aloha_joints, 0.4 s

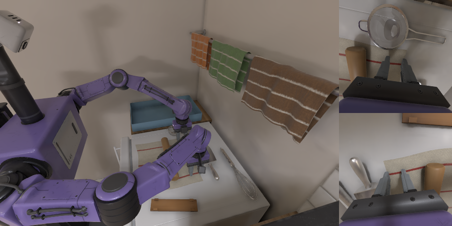R joints 98 21 73 63 -47 -97 -21, 622 -135 25, 0 0 -100, -100 -1 0, 32. L joints 113 2 38 58 -17 -79 -34, 622 81 25, 0 0 -100, 100 1 0, 32. Torso joints 684. Base. Camera 430 -536 644, 16 81 -57, 98 -22 -2
[1.979, 0.036, 0.666, 1.007, -0.291, -1.379, -0.593, 0.34, 1.710, 0.372, 1.273, 1.103, -0.826, -1.693, -0.368, 0.34, 0.684, 0.000, 0.000, 0.000]

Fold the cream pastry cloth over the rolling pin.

[1.962, 0.035, 0.660, 1.017, -0.309, -1.348, -0.598, 0.34, 1.695, 0.375, 1.262, 1.113, -0.846, -1.663, -0.375, 0.34, 0.684, 0.000, 0.000, -0.001]
